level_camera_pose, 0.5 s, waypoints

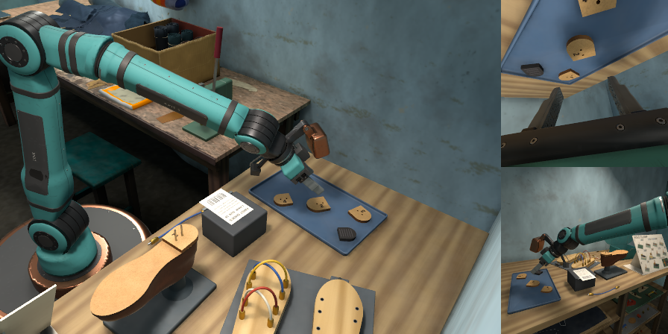R 183 644 833, 68 72 14, -21 0 98, 68. Camera 743, 2 59 81, 100 -3 0
R546661458568572514479500598068

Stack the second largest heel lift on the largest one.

R553681461567572518473500596068
